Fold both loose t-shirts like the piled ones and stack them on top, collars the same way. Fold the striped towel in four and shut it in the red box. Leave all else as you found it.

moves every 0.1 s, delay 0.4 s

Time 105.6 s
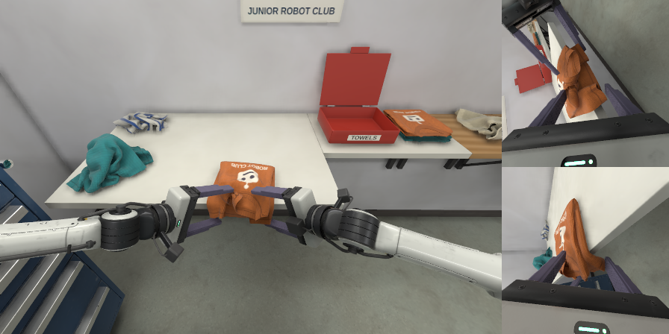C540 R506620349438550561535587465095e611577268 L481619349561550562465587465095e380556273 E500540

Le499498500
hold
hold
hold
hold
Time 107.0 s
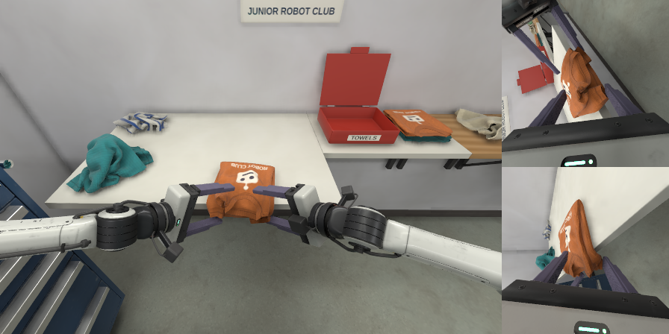C540 R507616347438550561535587465074e613575268 L482616348561550562465587465085e380554273 E500540

R500500500500500500460 L500500500500500500490
L500500500500500500490
R500500500500500500460 L500500500500500500490
R500500500500500500490 L500500500500500500490
R500500500500500500493 L500500500500500500491
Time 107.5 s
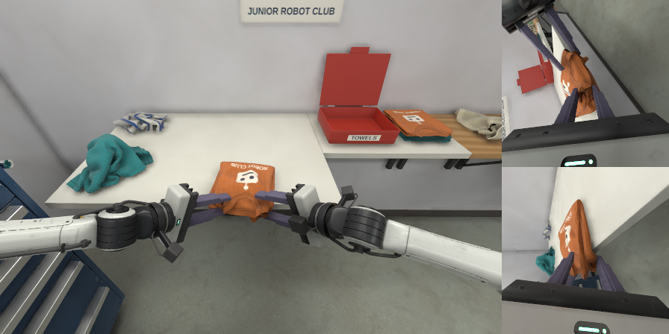C540 R507616347438550561535587465050e613575268 L482616348561550562465587465028e380554273 E500540

R500501500500500500493 L500500500500500500492
R500501500500500500493 L500500500500500500494
L500501500500500500495
R501500500499500499494 L500501501500500500495
R501500500499500499494 L500500501500500500495
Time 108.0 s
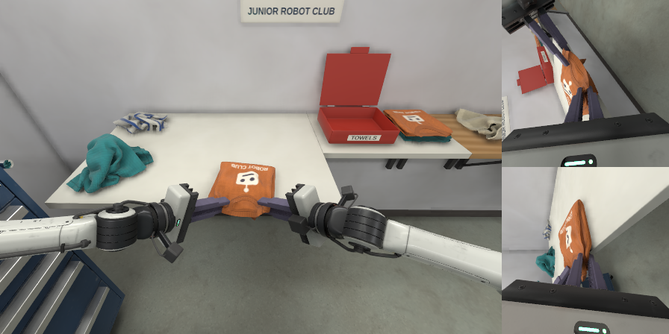C540 R507616347438550561535587465013e613575268 L482616348561550562465587465010e380554273 E500540

R500501500500500500494 L499500500
hold
L500501500
L500501500
R501501500 L500501500
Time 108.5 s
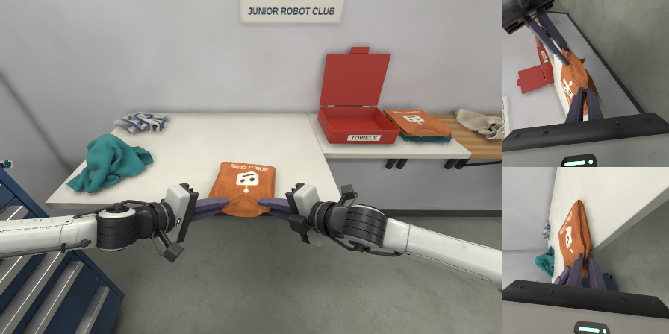C540 R507616347439550561536586465011e613575268 L482616348561550562465587465009e380554274 E500540

hold
R500501500
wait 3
Le499506497
Le498514493
Le498517491
Le498518490
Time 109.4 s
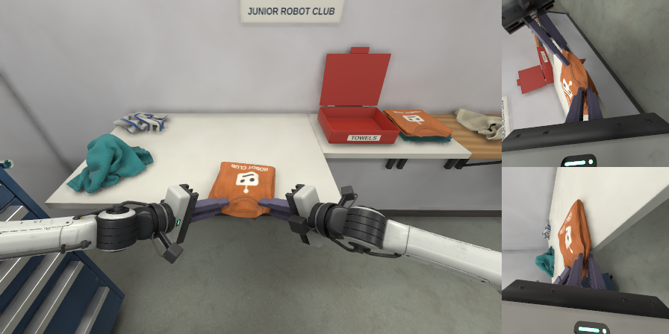C540 R507616347438550561536587465012e613575268 L482616348561550562465587465009e379554273 E500540

Le499519490
Le500519490
Le501519490
Le502520489
Le503521489
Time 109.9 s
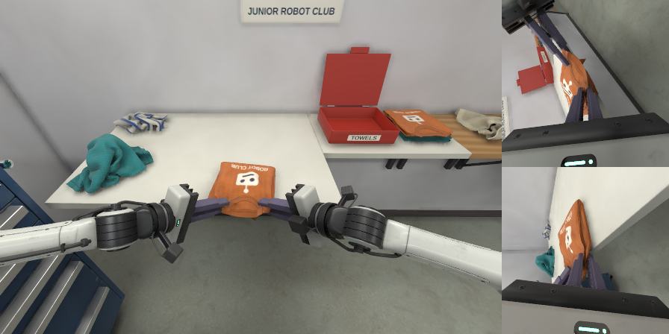C540 R507616347438550561536587465012e613575268 L482616348561550562465587464009e379561270 E500540

Le504522489
Le505523488
R501499501 L500499501e507521489
R500492503498500500500 L500491503498500500500e504508498
R500482506495500500500 L500482505496500500500
